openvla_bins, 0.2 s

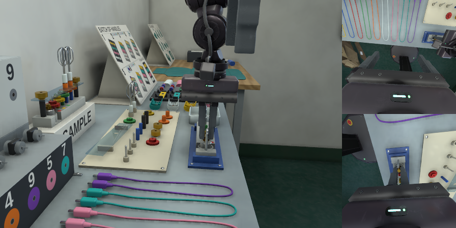R 76 40 646, -2 96 29, -100 -5 8, 7. L 84 -94 381, -2 96 29, 9 -29 95, 110. Base. Camera 1082, 2 -96 -29

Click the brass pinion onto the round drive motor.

128 133 130 128 128 128 0 128 128 128 128 128 128 255 128 128 128
